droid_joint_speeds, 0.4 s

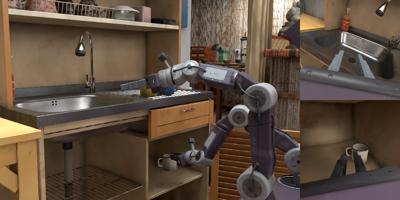R joints -23 49 102 -127 57 -36, 655 -121 120, 91 -33 -24, -28 -93 22, 22. L joints 10 -7 88 -33 27 -147, 529 339 524, 88 41 -24, 42 -91 0, 38. Torso joints 115. Camera -413 1211 651, 68 -72 -14, -73 -68 1

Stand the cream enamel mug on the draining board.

[0.13, 0.68, -1.01, 0.10, -0.24, -0.02, 0.80, 0.00, 0.00, 0.00, 0.00, 0.00, 0.00, 0.66, 0.000]
